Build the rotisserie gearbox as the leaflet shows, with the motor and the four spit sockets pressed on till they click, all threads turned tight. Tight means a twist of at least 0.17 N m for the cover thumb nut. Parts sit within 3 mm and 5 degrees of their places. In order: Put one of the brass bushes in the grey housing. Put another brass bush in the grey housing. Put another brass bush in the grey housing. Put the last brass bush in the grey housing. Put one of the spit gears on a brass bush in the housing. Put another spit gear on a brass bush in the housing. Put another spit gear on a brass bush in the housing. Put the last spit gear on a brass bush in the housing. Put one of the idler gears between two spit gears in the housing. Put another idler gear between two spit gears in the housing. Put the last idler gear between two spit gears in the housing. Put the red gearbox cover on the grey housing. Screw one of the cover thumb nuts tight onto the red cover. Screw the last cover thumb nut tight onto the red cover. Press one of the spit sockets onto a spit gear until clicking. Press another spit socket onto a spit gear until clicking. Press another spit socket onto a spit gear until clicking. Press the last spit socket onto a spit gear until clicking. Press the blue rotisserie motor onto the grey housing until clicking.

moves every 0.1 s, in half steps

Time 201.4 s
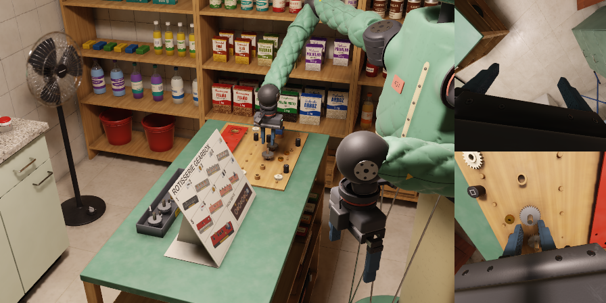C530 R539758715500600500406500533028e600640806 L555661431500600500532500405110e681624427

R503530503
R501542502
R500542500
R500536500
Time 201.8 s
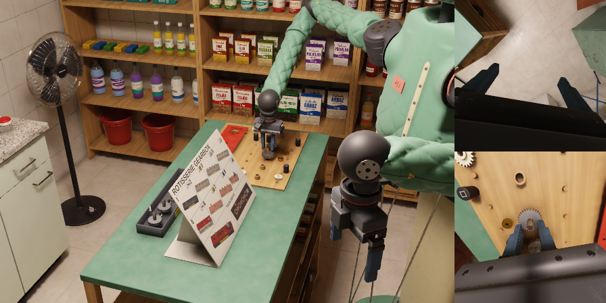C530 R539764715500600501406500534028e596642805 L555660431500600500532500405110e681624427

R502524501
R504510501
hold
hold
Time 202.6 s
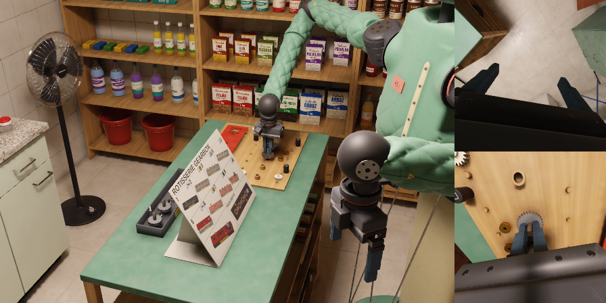C530 R539769715500600500406500534011e594643804 L555661431500600500532500405110e681624427

hold
hold
R502474501
R498450499
R479426494
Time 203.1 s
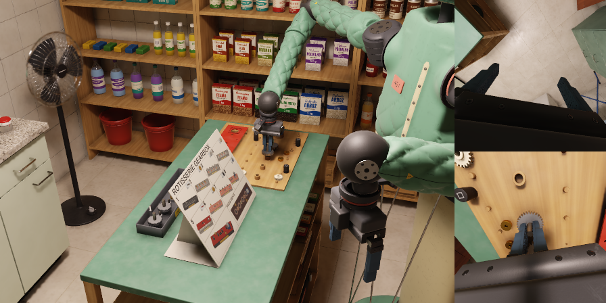C530 R539764715499600500406499534011e596641805 L555661431500600500532500405110e681624427

R456422487
R428434476
R406456472
R395478468
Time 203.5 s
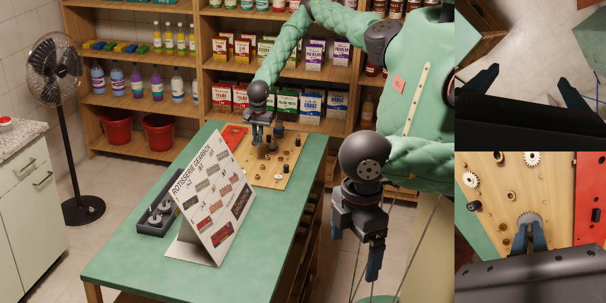C530 R528752712499600500406499534011e592642804 L556660431500600500532500405110e681624427

R393488468
R393494468500498500500e404522458
R397496469
R389494466
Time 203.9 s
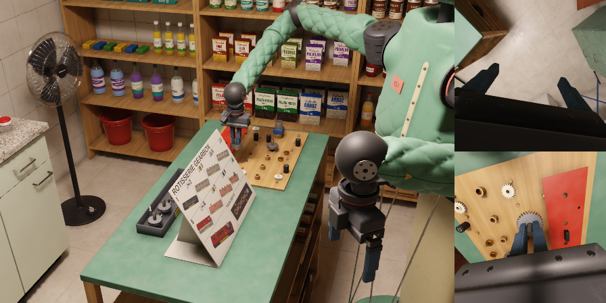C530 R503751704500600500406500533011e575646796 L555661431501600500532500405110e681624427

R394496464
R398496459
R397496452
R403496448e408514430
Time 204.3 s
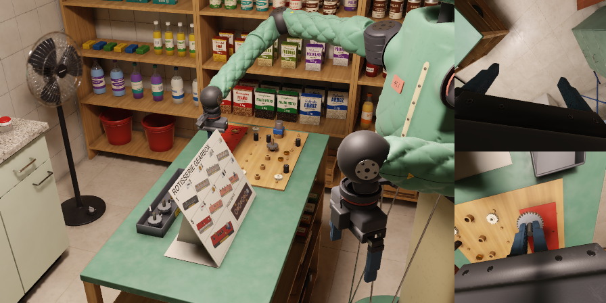C530 R481751696501600500406500533011e558650786 L555661431500600500532500405110e681624427

R405496442
R412496432
R421496424
R432494415
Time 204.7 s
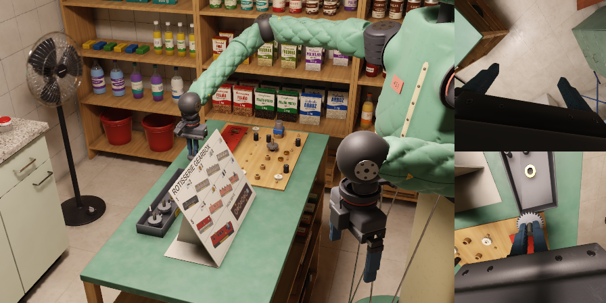C530 R462751682501600500406500533011e542653772 L555661431500600500532500405110e681624427

R442496407499498502500
R453498400e424516406
R462500399e430516406
R466504398e433516403
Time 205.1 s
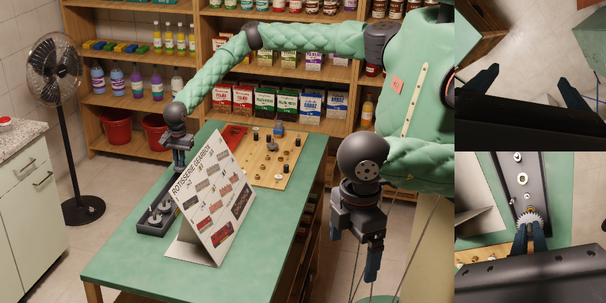C530 R451751662500600500405500532011e528655755 L555661431500600500532500405110e682624427

R471514408
R478520433
R488522465
R495514488
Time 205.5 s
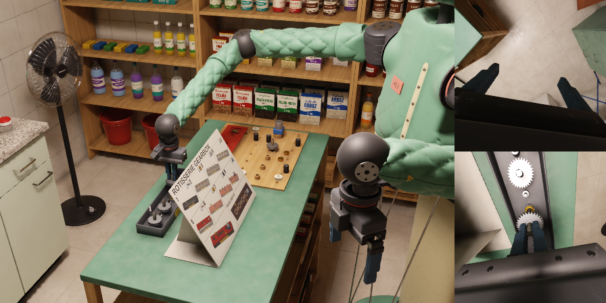C530 R446755647500600500405500532011e520659743 L555661430500600500532500405110e682624427

hold
hold
hold
R502516501
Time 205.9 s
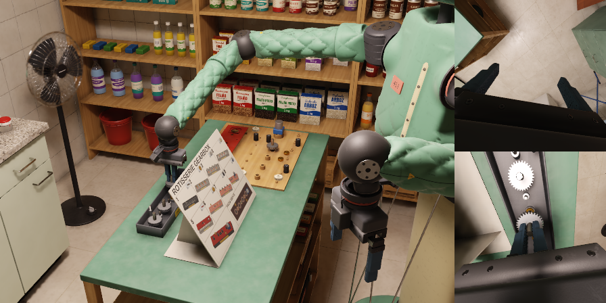C530 R446756646500600500405500532011e520659742 L556660431500600500532500405110e682624427

R500536500
R501544502
R501534504
R503524503
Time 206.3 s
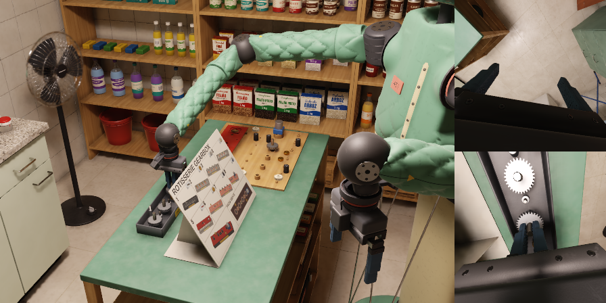C530 R446763646500600500405500532011e520663740 L555661430500600500532500405110e682624427

R501514502
R501506502
hold
hold
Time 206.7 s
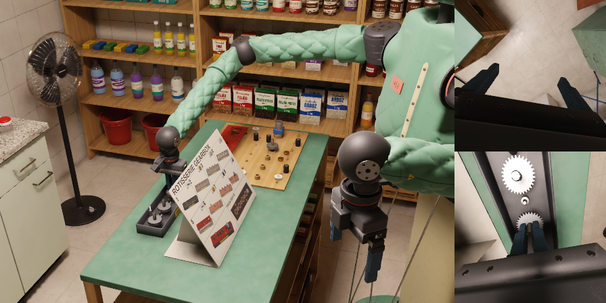C530 R446766646500600500405500532011e520664739 L555661431500600500532500405110e682624427

R501498502
hold
hold
R501502502
R503508503
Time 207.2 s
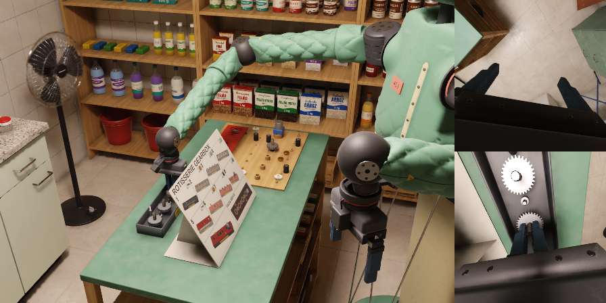C530 R446767646500600500405500532011e520664739 L555661431500600500532500405110e682624427

R503512503
R501512502500500500513
hold
hold
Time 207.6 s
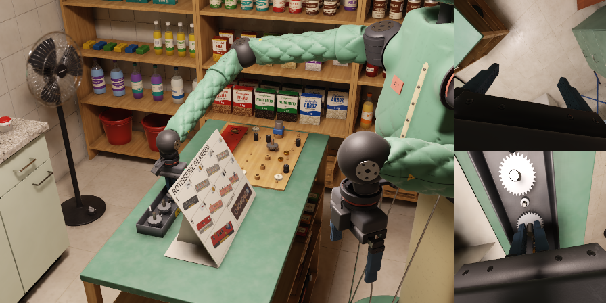C530 R446769646500600500405500532024e519666738 L555661431500600500532500405110e682624427

hold
R501494502
R501474502
R505450506500500500504
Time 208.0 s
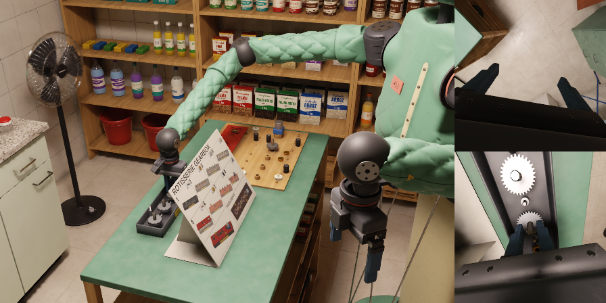C530 R446766646500600500405500532028e520665739 L555661431500600500532500405110e682624427

R512430522
R525424543
R539438570e529468557
R551462588e542474569
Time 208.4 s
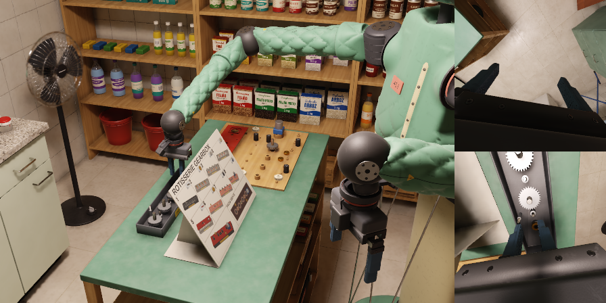C530 R452753656500600500405499532028e525658750 L555661431500600500532500405110e682624427

R556486598e549488571
R560494600e555490573
R565500595e556488569
R570498588
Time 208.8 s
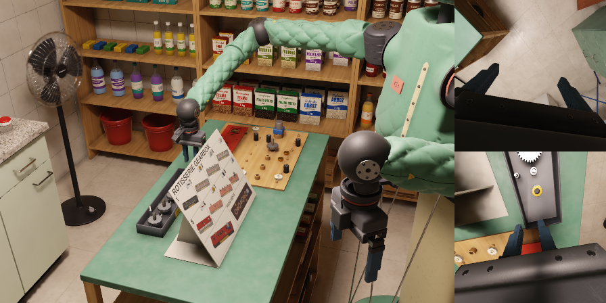C530 R464752676500600500405499532028e538654767 L555661431500600500532500405110e682624427

R578498582
R583498579
R586498574
R589498571
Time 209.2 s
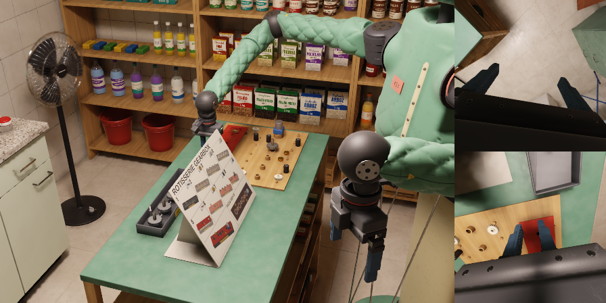C530 R481752692499600500405499532028e554651782 L555661431500600500532500405110e682624427

R590498569
R591498565
R595500564500502500500
R596498562
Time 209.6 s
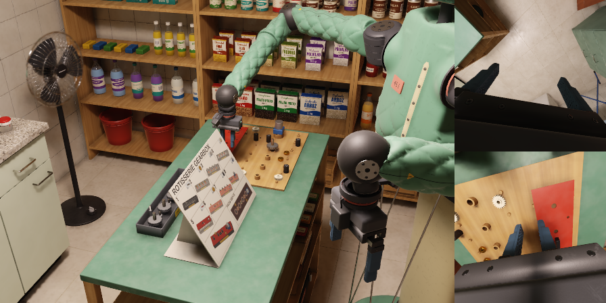C530 R500752705499600500406499533028e572648795 L555661431500600500532500405110e681624427

R597498561
R599498561
R599498561
R599498561
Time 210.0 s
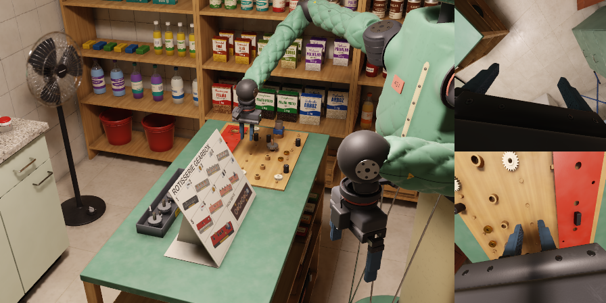C530 R520752717499600500406499533028e591642804 L555660431500600500532500405110e681624427

R597500559e590476527 Le485496500
R597502561e591478523
R591508557e583478517
R586516553e571472513
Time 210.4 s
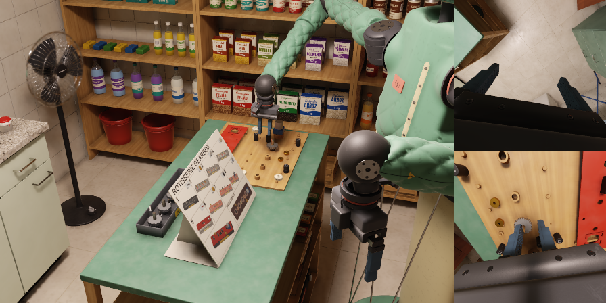C530 R539754730499600500406499533028e612636809 L555660431500600500532500405110e681623427

R562522537e542486506
R537522522
R516516509
hold
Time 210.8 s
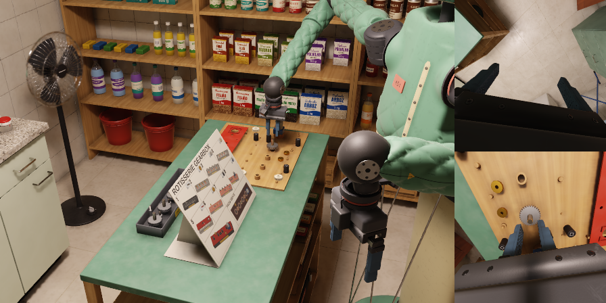C530 R546758734499600500406499533028e619633810 L555661431500600500532500405110e680623427

hold
hold
hold
hold
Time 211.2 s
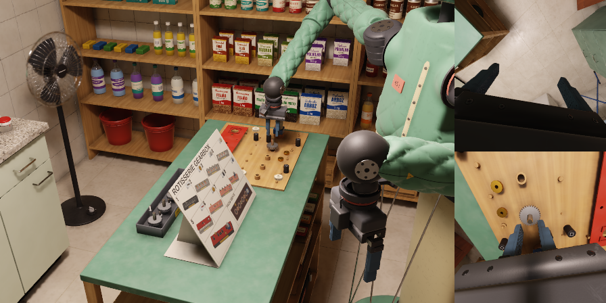C530 R546758734500600500406499533028e619633810 L555661431500600500532500405110e681623427

hold
hold
hold
R502514499500502500500
R502530499
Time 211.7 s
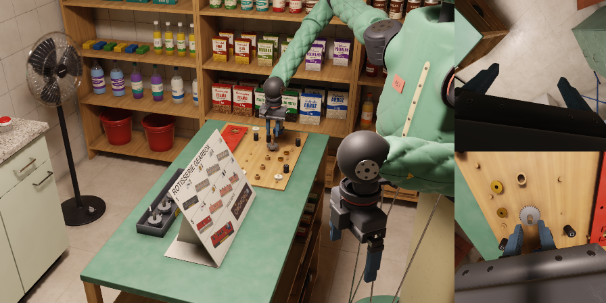C530 R546758734500600500406499533028e618634810 L555661431500600500532500405110e680623427

R502540499
R500540500
R501534502
R502524501
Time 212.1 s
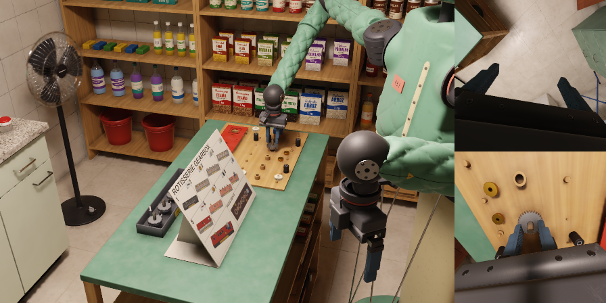C530 R546767733500600500406500534028e612636809 L555661431500600500532500405110e681623427

R502512501
hold
hold
R502496501500500500472
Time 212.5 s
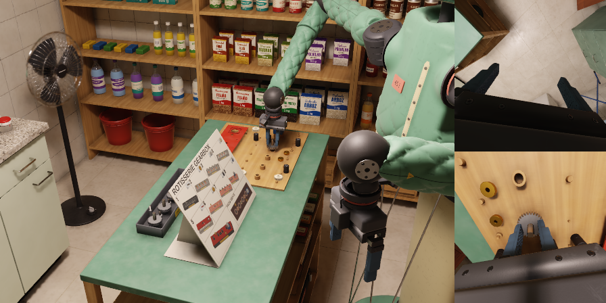C530 R546769733500600500406500534028e611636809 L555660431500600500532500405110e681623427

hold
hold
hold
hold
hold
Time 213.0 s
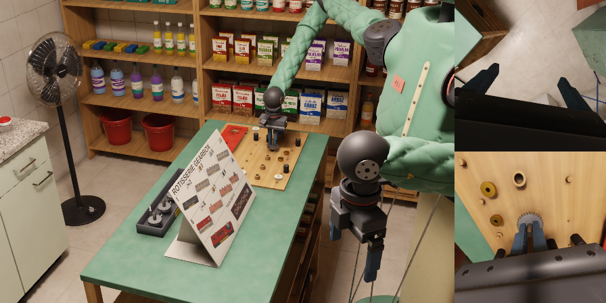C530 R546769733500600500406500534011e611636809 L555661431500600500532500405110e681623427

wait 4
R500500500
hold
hold
hold
R502474501
R498448499
R481426488e522498504
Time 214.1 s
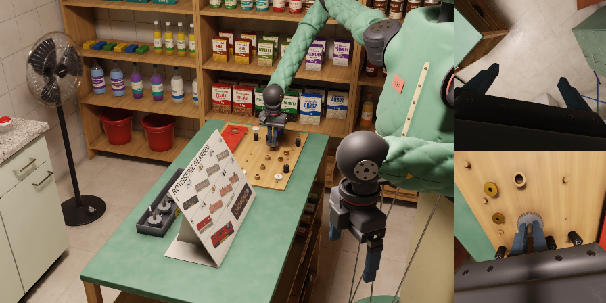C530 R546766733500600500406500534011e614635809 L555661431500600500532500405110e681623427

R459420471
R430432456
R412458444
R401480439
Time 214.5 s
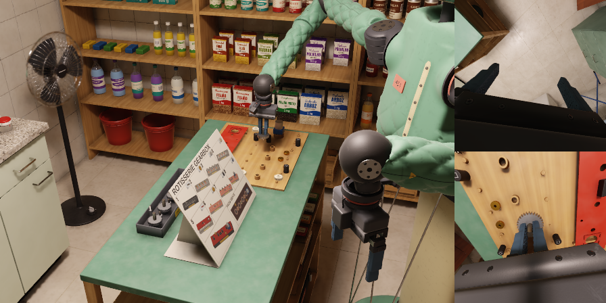C530 R535752727500600500406500534011e607637808 L556660431500600500532500405110e681623427

R400490438
R401494439
R404494438
R405494440499498502500
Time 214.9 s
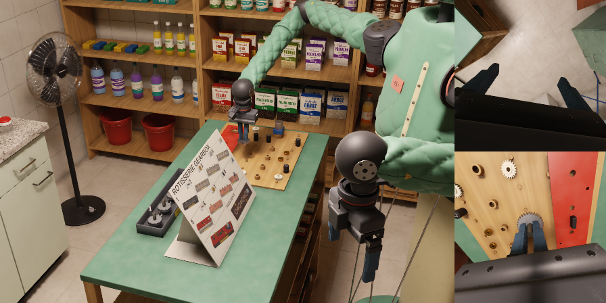C530 R514751714500600500406500534011e586644801 L555661431501600500532500405110e681623427

R405496440
R404496438e392522442
R403496435
R401494434
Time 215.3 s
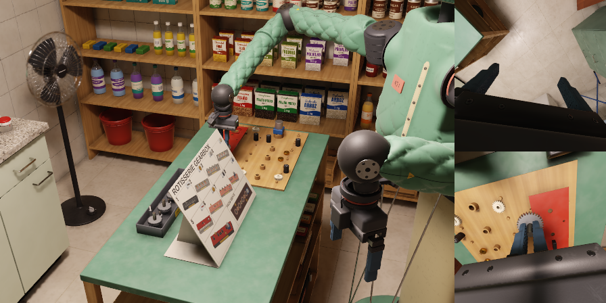C530 R491750699500600500406500533011e566648791 L555660431500600500532500405110e681623427

R405498436
R407498434
R408496430e405518419
R412494425e408514416
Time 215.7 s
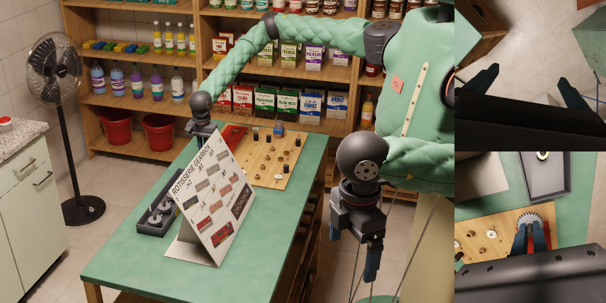C530 R472751685500600500406500533011e548652777 L555661431500600500532500405110e681624427

R415496422499498502500e412518411
R426502421e417520408
R438510423
R458520446
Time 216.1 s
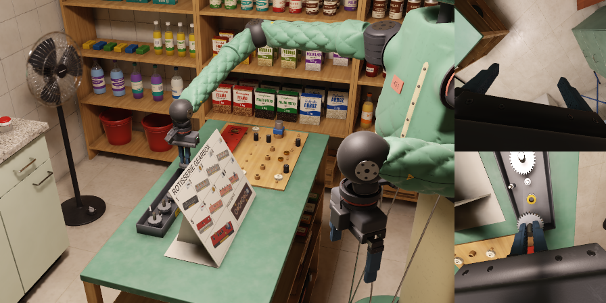C530 R455752669500600500405500532011e533655761 L555661431500600500532500405110e681624427

R478526468
R492518491
R500504500
hold
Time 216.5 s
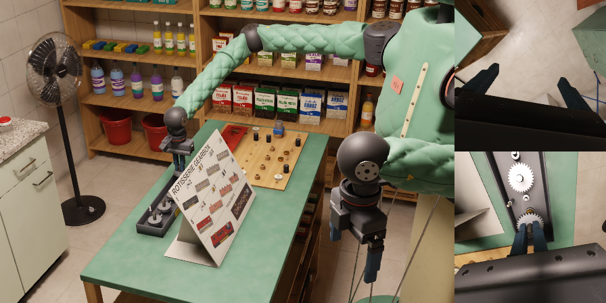C530 R452756664500600500405500532011e529657757 L555661431500600500532500405110e682624427

hold
R501518502
R501536502
R501542502
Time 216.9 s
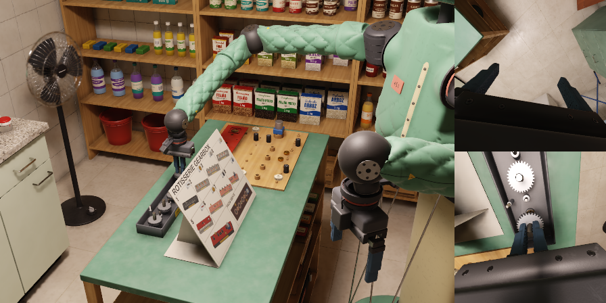C530 R452760665500600500405500532011e529659756 L556661431500600500532500405110e682624427

R501534502
R504524501
R505516504
R503506503
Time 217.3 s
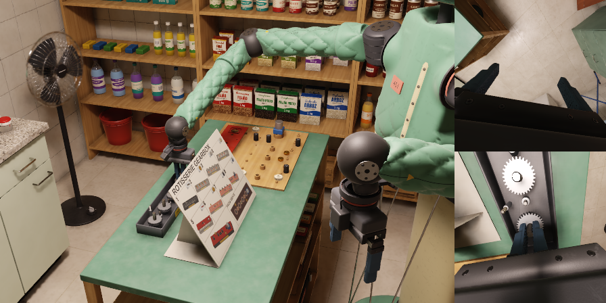C530 R452766665500600500405500532011e529662755 L555661431500600500532500405110e682624427

hold
hold
hold
R499504502
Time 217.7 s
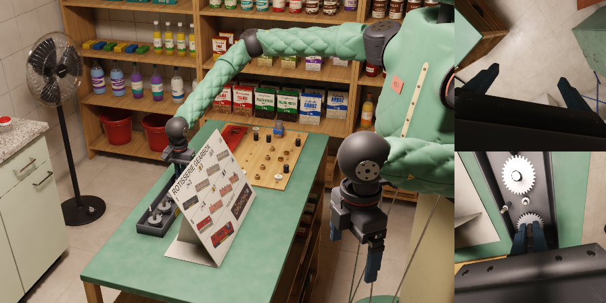C530 R452766665500600500405500532011e529662755 L555661431500600500532500405110e682624427

R501510502
R501512502
R502510501500500500513
hold
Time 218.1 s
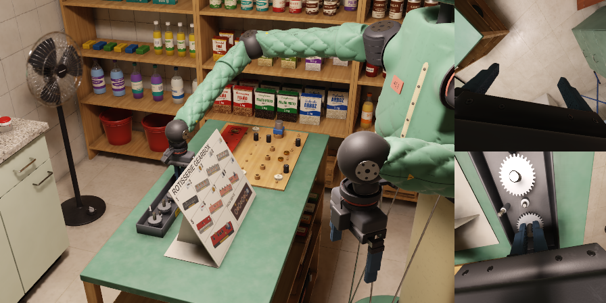C530 R452769665500600500405500532011e528663754 L555661431500600500532500405110e682624427

hold
hold
R501496502
R501476502
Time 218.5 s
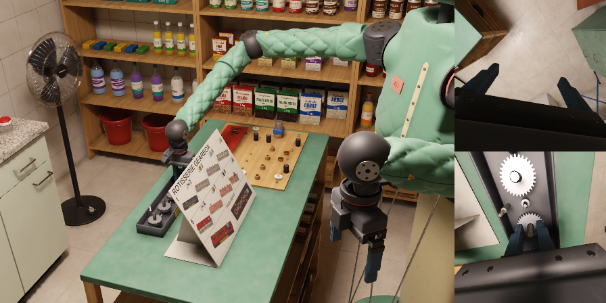C530 R452769664500600500405500532024e528663754 L555661431500600500532500405110e682624427

R504452507500500500521e494478498
R510432528500506500500e509470519
R520428552500514500500
R532450581500522500500
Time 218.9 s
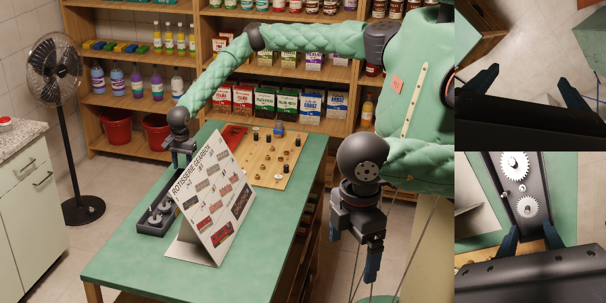C530 R455756671499600500408499538045e532657760 L555661431500600500532500405110e682624427

R544476595500526500500
R564494592500530500500
R581498570498532499500
R597500546499532498500
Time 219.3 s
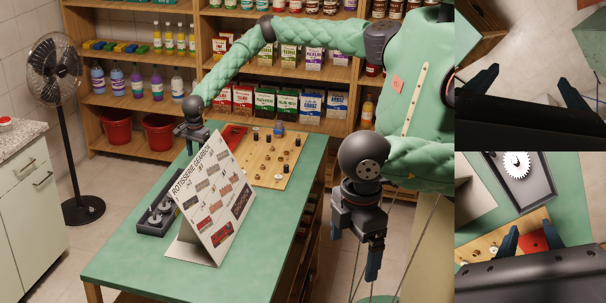C530 R466755687499600500416499555045e546654775 L556660431500600500532500405110e682624427

R608498524501532498500e546492541
R615498507500532500500e543492536
R614498497500530500500e537492530
R615506493500528500500
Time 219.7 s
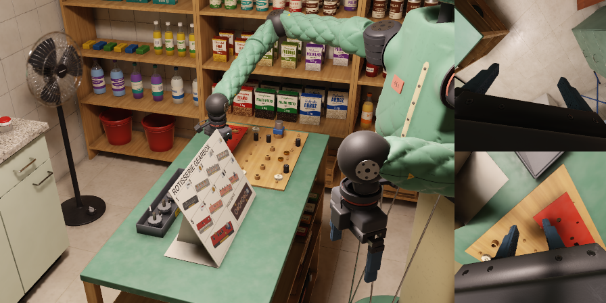C530 R488755689499600500431500572045e557652785 L555661431500600500532500405110e681624427

R611516492501526498500
R598536494501524498500
R581552495498520499500
R551552499498512499500
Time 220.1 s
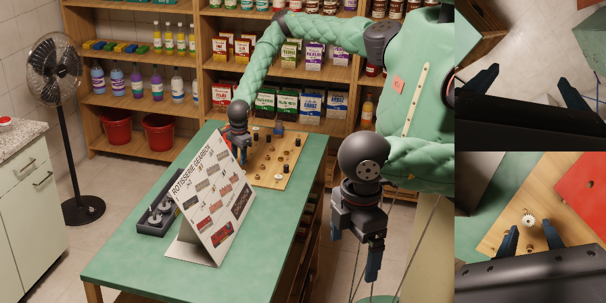C530 R510763688500600500445500583045e563653789 L555661431500600500532500405110e681624427

R525544499
R508526500
hold
hold
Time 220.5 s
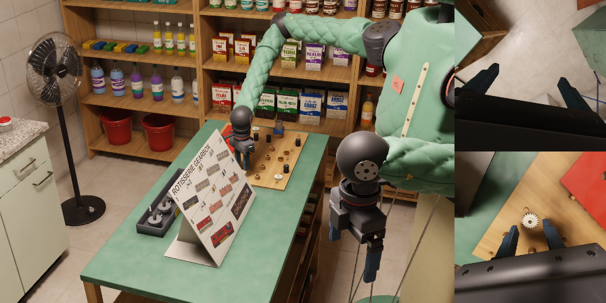C530 R512768688500600500446500584045e563655788 L555661431500600500532500405110e681624427

hold
hold
R504516501500502500500
R504536501
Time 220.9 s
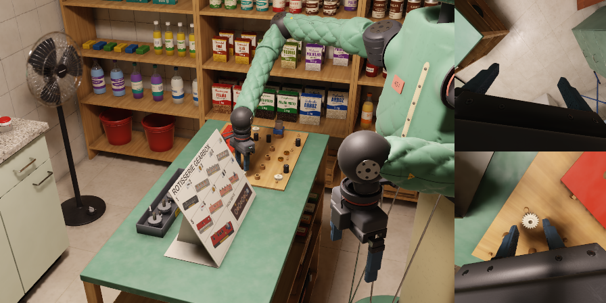C530 R512769688500600500446500584045e562655788 L555660431500600500532500405110e681624427

R502540501
R500530500e478510483
R501514502
hold
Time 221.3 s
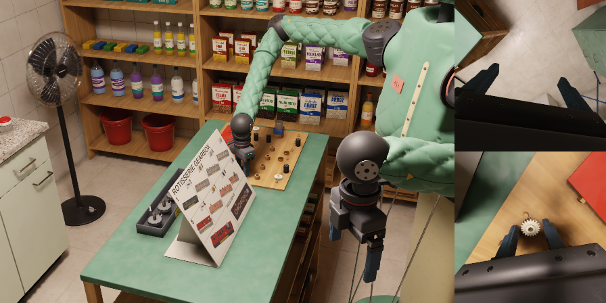C530 R512776688500600500446500584045e560657786 L555661431500600500532500405110e681623427

hold
R502498501500500500460
R502498501500500500460
R500498500500500500460
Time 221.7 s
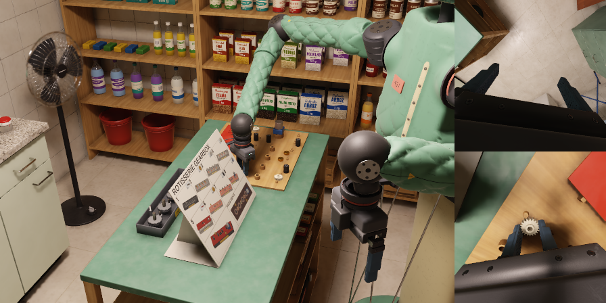C530 R512776688500600500446500584031e560657786 L555661431500600500532500405110e681624427

R499498502500500500469
hold
hold
R504498501
hold
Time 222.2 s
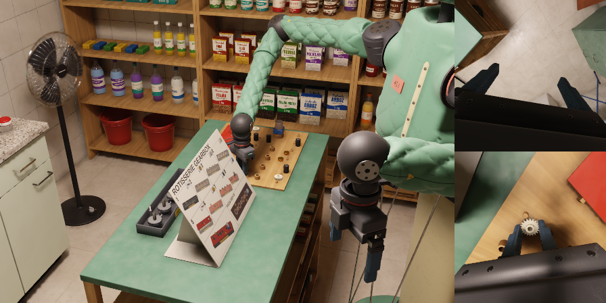C530 R512776688500600500446500584030e560657786 L555661431500600500532500405110e681624427

hold
hold
hold
R499474502
R498450501
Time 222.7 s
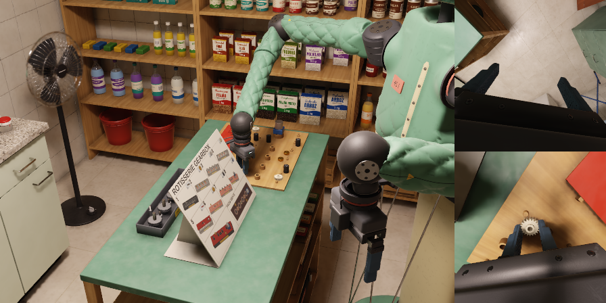C530 R512773687500600500446500584030e560657787 L555661431500600500532500405110e681624427

R484424504500496500500
R467414505500494500500
R440418505500490500500
R416440508500488500500
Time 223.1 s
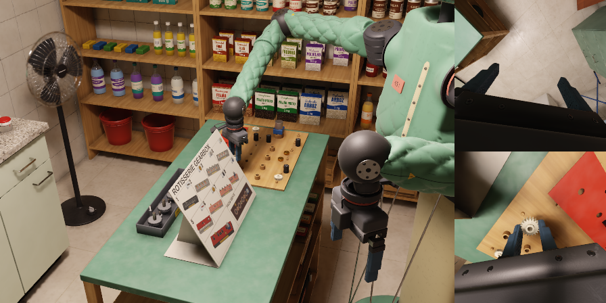C530 R503757688500600500442500581030e563652789 L556660431500600500532500405110e681623427

R399464509500486500500e457496470
R391480509500484500500e448500464
R389490500500482500500e437506452
R393496488501480502500
